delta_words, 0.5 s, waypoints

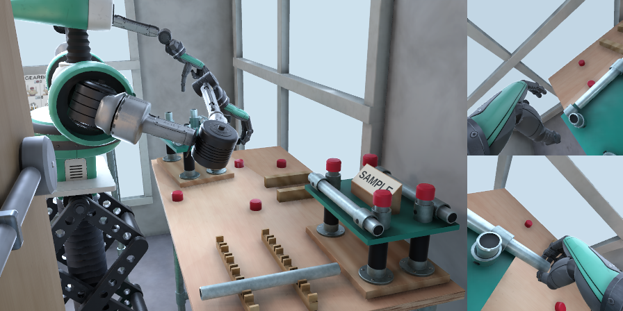R -2 409 1388, 0 100 0, 91 0 41, 21, tips 15 30 124, 21 66 125, 3 65 126, -12 60 122, -28 61 110. L -150 284 1694, 0 100 1, -97 0 -23, 87, tips 15 4 124, 24 -98 125, 6 -98 125, -10 -41 66, -21 -39 59. Base. Camera 566, -1 32 95, 100 3 0

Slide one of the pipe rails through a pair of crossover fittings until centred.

R left 6 away 12 close 15t502512497i500494498m500494498r500500500l500500500 L right 0 open 1t500501501i500500500m500500500l500500500 B500500500
